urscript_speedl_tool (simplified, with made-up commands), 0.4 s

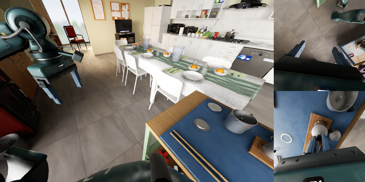R 595 312 142, -2 100 0, 42 1 91, 18. L -258 220 273, 0 100 0, -20 0 -98, 92. Base. Head 11 39. Camera 1312, 0 62 78, 100 0 0

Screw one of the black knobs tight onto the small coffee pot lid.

right: speedl(in_tool([0.000, 0.003, 0.031, 0.00, 0.00, 0.00]), a=5)
right: rq_move(254)
left: speedl(in_tool([0.000, 0.000, 0.000, 0.00, 0.00, 0.00]), a=5)
left: rq_move(42)
set_base([0.000, 0.000, 0.000])
set_head([0.00, 0.00])
